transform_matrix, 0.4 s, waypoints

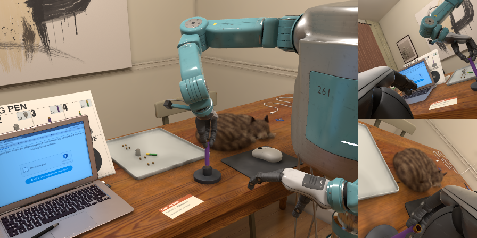R 324 -315 125, 0 0 -100, -81 -58 0, 5, tips 15 36 123, 24 56 125, 6 56 125. L 342 27 113, 12 -66 -74, -61 54 -58, 96, tips 15 12 123, 21 -106 124, 4 -106 125. Base. Camera 823 566 535, -40 -86 -31, -90 43 -4
right matrix: 0.581 -0.814 0.000 0.324 -0.814 -0.581 -0.003 -0.315 0.003 0.002 -1.000 0.125; gripper: 0.005; thumb: 0.015 0.036 0.123; index: 0.024 0.056 0.125; middle: 0.006 0.056 0.125
left matrix: -0.784 -0.609 0.122 0.342 -0.523 0.542 -0.658 0.027 0.334 -0.580 -0.743 0.113; gripper: 0.096; thumb: 0.015 0.012 0.123; index: 0.021 -0.106 0.124; middle: 0.004 -0.106 0.125
base: 0.000 0.000 0.000

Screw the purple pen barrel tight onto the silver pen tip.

right matrix: -0.188 -0.982 0.003 0.324 -0.982 0.188 0.001 -0.315 -0.002 -0.003 -1.000 0.125; gripper: 0.000; thumb: 0.018 0.051 0.118; index: 0.022 0.048 0.122; middle: 0.005 0.049 0.121
left matrix: -0.784 -0.609 0.122 0.342 -0.523 0.542 -0.658 0.027 0.335 -0.580 -0.743 0.113
